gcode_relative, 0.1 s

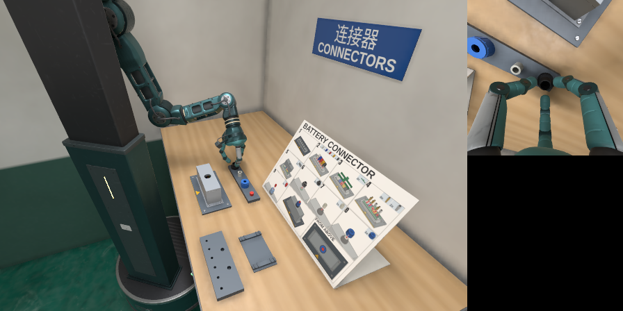R 126 -374 853, -1 0 -100, 82 57 -1, 33, tips 0 -25 152, 21 12 153, -21 12 153. Base. Camera -657 -590 1432, 79 22 -56, 26 -97 -2

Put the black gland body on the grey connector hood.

G91 G1 X0.2 Y-0.1 Z-4.9 A0.0 B0.0 C0.0 S32.7
